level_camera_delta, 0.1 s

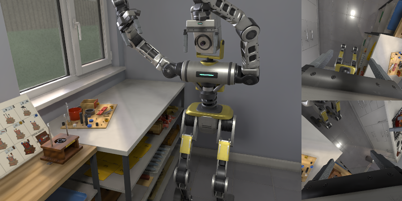R -90 100 1259, 35 84 -41, 58 -54 -61, 110. L 203 139 1017, 0 100 0, -93 0 37, 110. Base. Camera 624, -1 33 94, 100 3 0

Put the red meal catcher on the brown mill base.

R496482531488510473500 L500500500 B500500500
